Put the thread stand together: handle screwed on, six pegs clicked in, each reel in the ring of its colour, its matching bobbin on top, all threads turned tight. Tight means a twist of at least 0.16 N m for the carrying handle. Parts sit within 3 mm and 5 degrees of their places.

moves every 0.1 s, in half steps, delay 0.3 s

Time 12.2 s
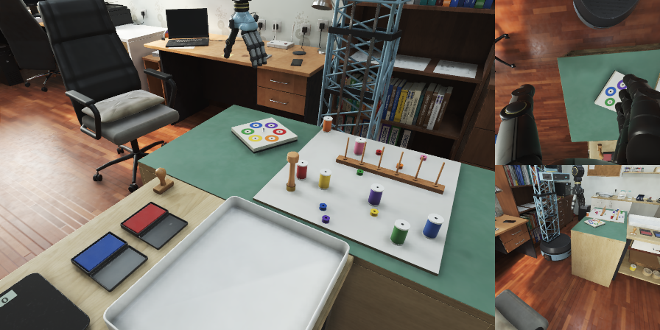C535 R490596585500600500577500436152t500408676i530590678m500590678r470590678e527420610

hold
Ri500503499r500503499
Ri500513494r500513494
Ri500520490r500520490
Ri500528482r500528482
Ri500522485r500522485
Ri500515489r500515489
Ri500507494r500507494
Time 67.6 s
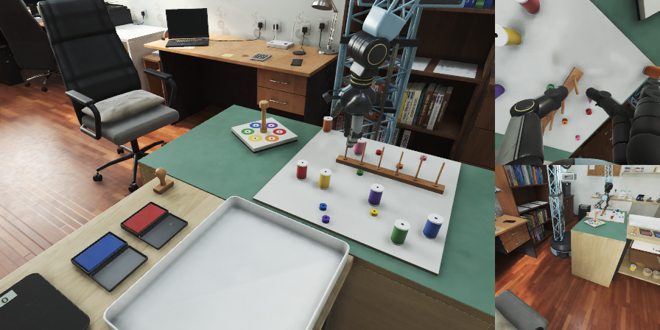C535 R579631474500600509502491600029t500472676i530620661m500524678r470625657e626458482

Rt500506500m500494500
R500500502t500505500m500494500
Rt500506500m500494500
Rt500506500m500494500
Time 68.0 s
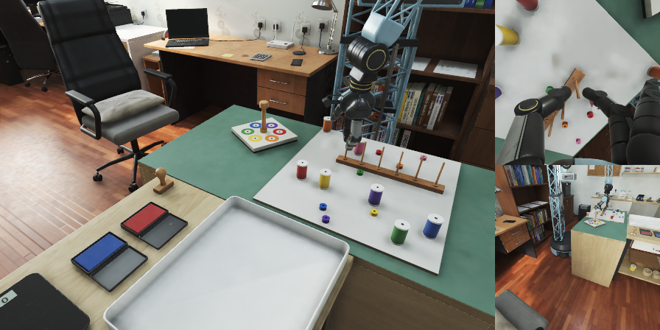C535 R579633474500600509502491600016t500478676i530620661m500517678r470625657e625459482

Rt500505500m500494500
Rt500506500
Rt500503498i500504496m500494497
Rt500507496i500501499m500487493r500496503
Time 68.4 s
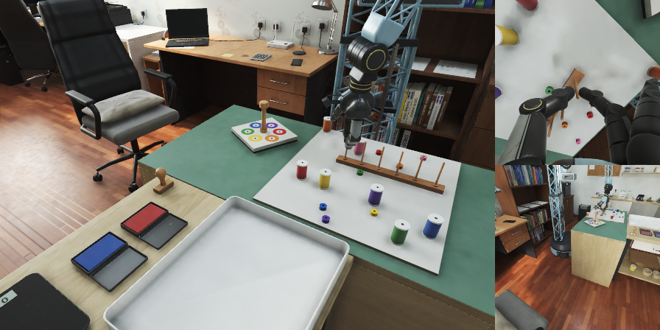C535 R579633474500600509502491600005t500484676i530620661m500512679r470625657e625459482

Rt500511494i500497502m500480489r500492506
Rt500512494i500494505r500493506
R500498500t500512495i500494505r500492506
R500484500i500496503m500482491r500492506
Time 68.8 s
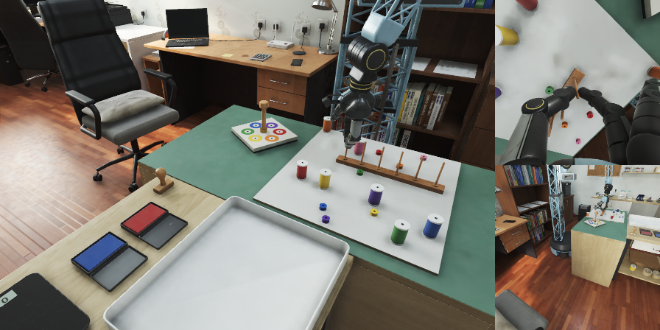C535 R579633474500600509502491600001t500486676i530619662m500510678r470624658e625459482

R498466502i500497502r500492506
R489438506i500497502r500492505
R475416516r500492505
R450410530i500498501r500492505
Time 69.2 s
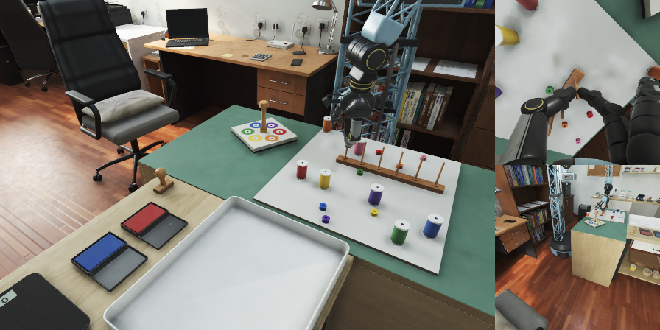C535 R579632474500600509502491600000t500486675i530611668m500509678r470614666e625458482

R425420546500500498500i500498501r500492504
R407438555i500497501r500494503
R398452559i500496502
R396464563i500495503r500496502
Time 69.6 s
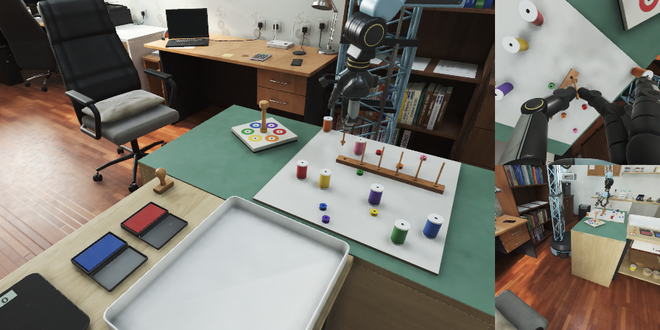C535 R571614479500600509502491600000t500486675i530608670m500509678r470604672e623442490

R394470563i500494503r500496502
R393474565e431494522
R393474565
R394474563i500496501r500498500
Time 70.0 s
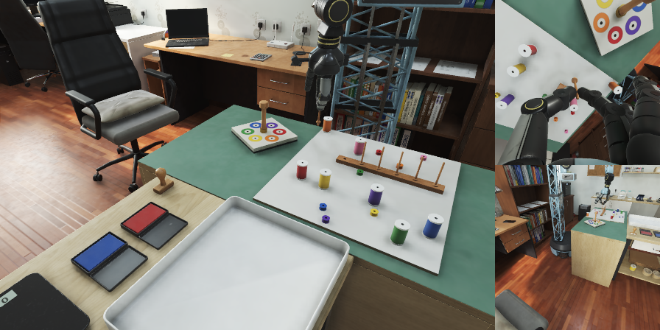C535 R550604491501600509502491600000t500486675i530603673m500509678r470598675e608437496

R394474563
R394476563i500496501
R393476565
R394480563
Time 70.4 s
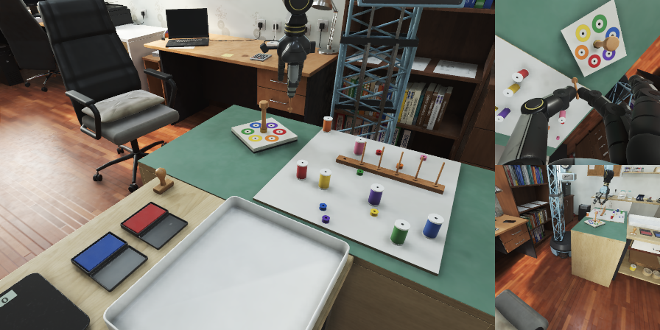C535 R530599503501600509502491600000t500486675i530598675m500509678r470595676e596436500

R400496560
R427544544500502502500
R457592527
R480614511
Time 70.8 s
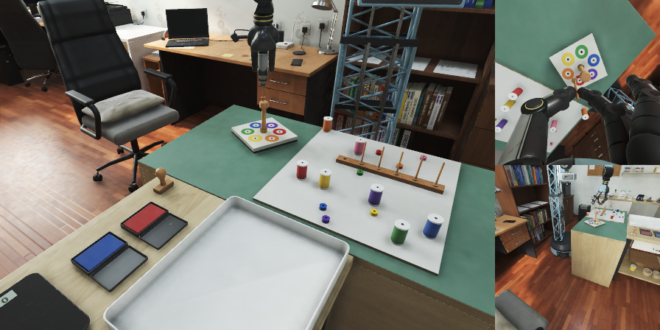C535 R504594518501600509502491600000t500486675i530594676m500509678r470594676e577439508

R491612505
R498594502
R502574500
R502550500
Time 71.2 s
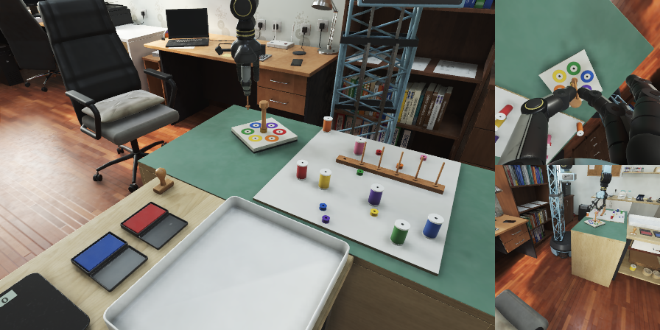C535 R495610523501600509503491600000t500486675i530594676m500509678r470594676e566450508

R502530498
R500512498
hold
hold
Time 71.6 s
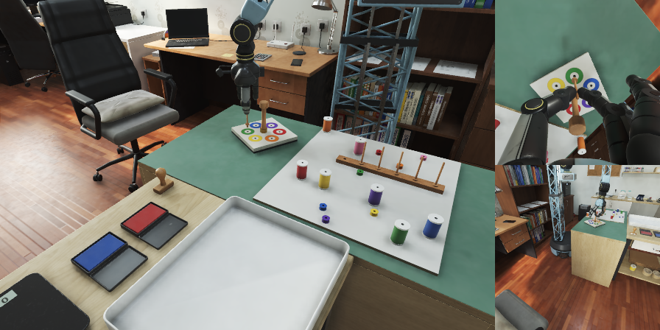C535 R495627523501600509503491600000t500486675i530594676m500509678r470594676e559463507

hold
hold
hold
hold
hold
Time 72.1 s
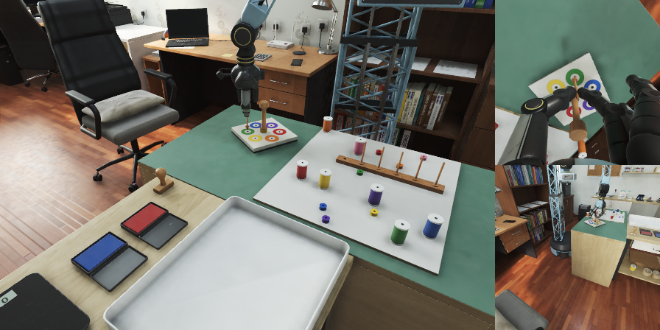C535 R495628523500600509503491600000t500486675i530594676m500509678r470594676e559463508

hold
R502502502
R502504502
R502506502
R502508500502500500500
R502508500
R502508500
R500508502500500502500
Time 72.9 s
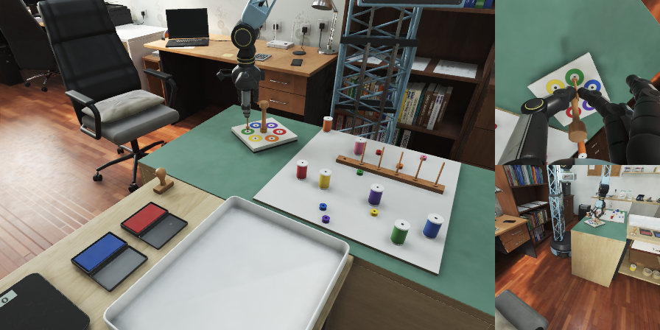C535 R495629524500600509503491600000t500486675i530594676m500509678r470594676e559464507

R500508502
R500506500
R500508500
R500510500
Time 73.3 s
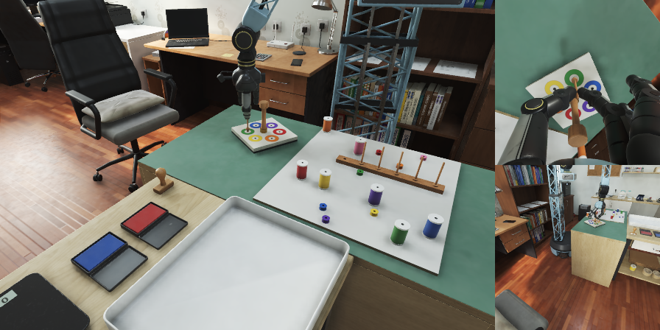C535 R495630524499600510503490599000t500486675i530594676m500509678r470594676e559465507

R500510500
R500508500
hold
hold
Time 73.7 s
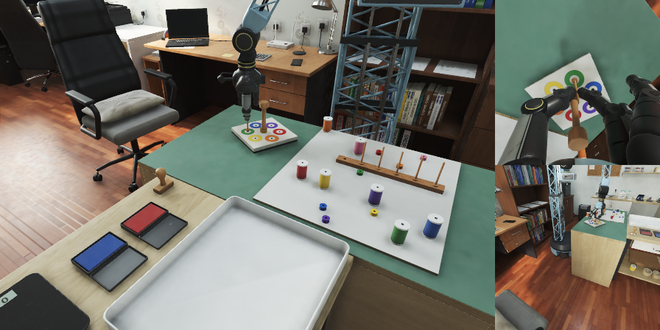C535 R495632524499600510503491600000t500486675i530594676m500509678r470594676e558466507

R502504500t500506498m500491497
R502502500t500499500m500499500
Rm500501500
R500502502t500499500
R500500502t500499500m500500499
Rt500499500i500502499m500501500r500502499
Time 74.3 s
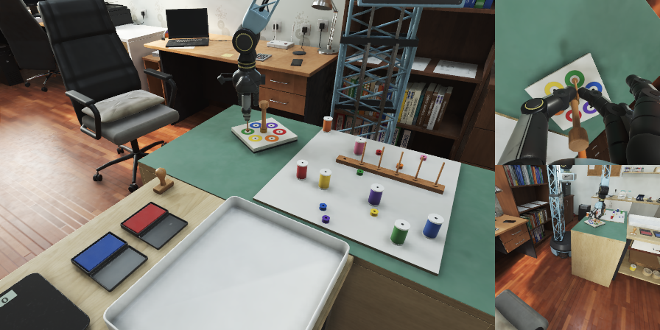C535 R495632524499600509503491600002t500486675i530594676m500510678r470594676e558466507

R500496500t500496500i500504498m500504500r500504498
R500492500t500496500m500505500
R500478500i500506497r500506497
R500464500t500499500i500513493r500516492e519478493
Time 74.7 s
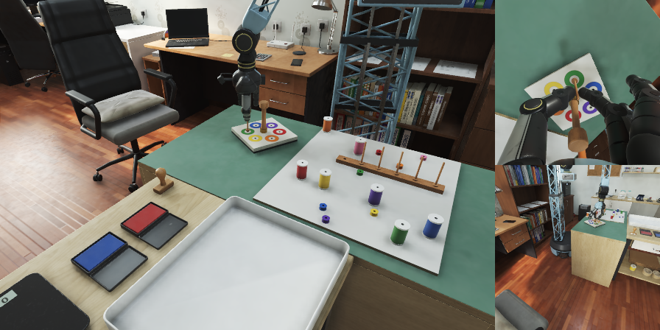C535 R495632524499600510503490600004t500484676i530594676m500512678r470594676e558466507

R500458500i500520489r500519489e521474494
R502466498i500516490r500515490e514476498
R500480500i500512491r500513490
Ri500508493r500510493
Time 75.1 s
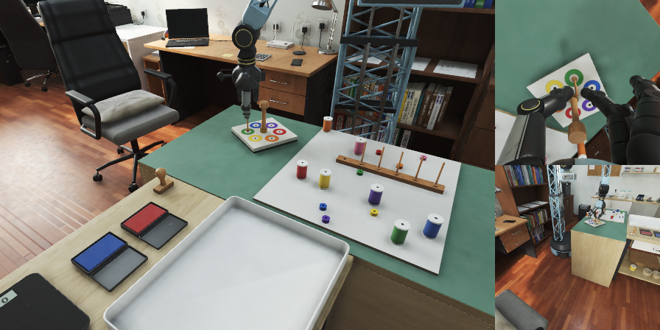C535 R495626524499600509503491600012t500481676i530605671m500516678r470606670e561462506

Ri500507494
Rr500503498
R502498502i500503498
R502496513r500501499
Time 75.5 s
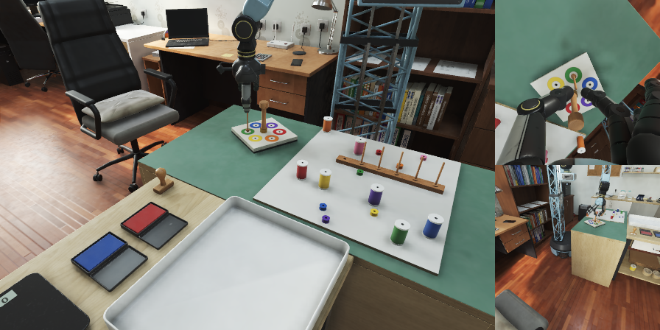C535 R495623524499600510503491600013t500481676i530621660m500516678r470623658e562460507

R502494523
R502496525
R500500520
R500504510
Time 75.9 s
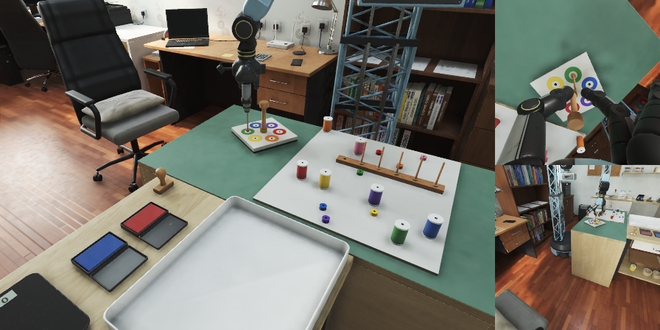C535 R495622525499600510503490599013t500481676i530625656m500516678r470624657e561458508

R499506504
R500508500
R500510498
R500514498
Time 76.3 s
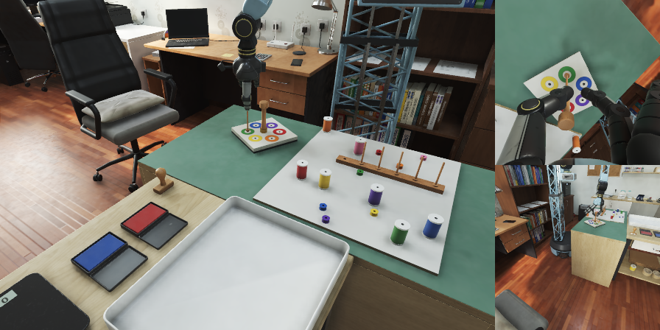C535 R496623529499600509503491600013t500481676i530625657m500516678r470625657e560458509

R500516498
R500518498t500496502
R503518496t500493503
Rt500491505
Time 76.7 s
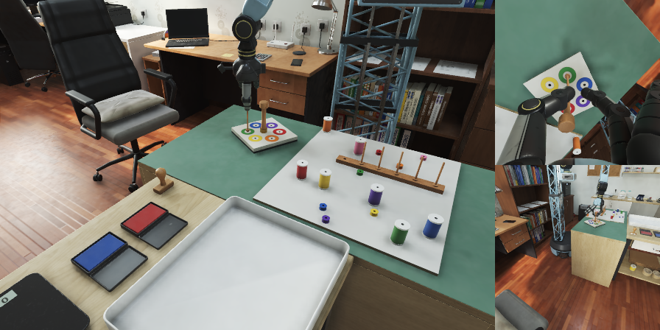C535 R495624528499600509503491600009t500484674i530625657m500516678r470625657e559459509

R502508498
R502508500t500493503
Rt500493503
hold
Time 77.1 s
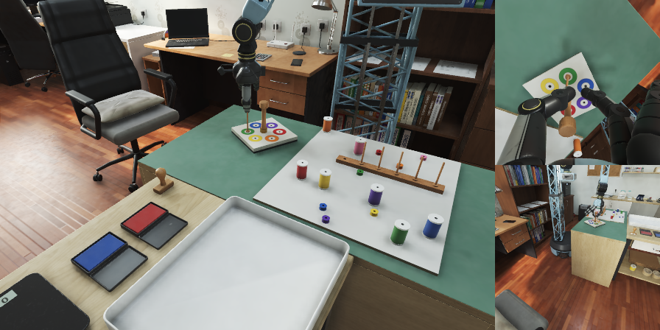C535 R495625528499600509503491600010t500484675i530625657m500516678r470625657e558460509

hold
hold
R500484498t500495501m500502500
R505462497t500491500m500506500
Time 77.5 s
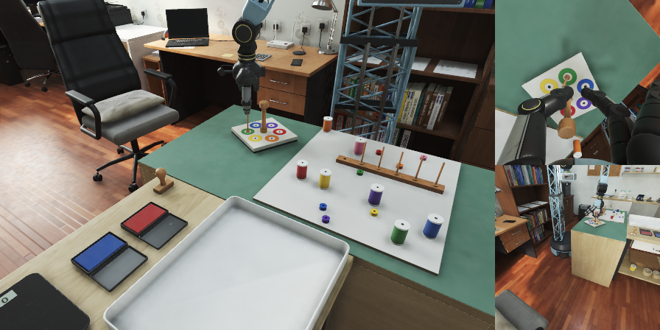C535 R495626528499600509503491600013t500480677i530625657m500516678r470625657e558461509

R523434486t500488499m500509500
R548420472500496500500t500493498m500508500
R576432448500492500500t500498498
R599458434502488498500t500502499
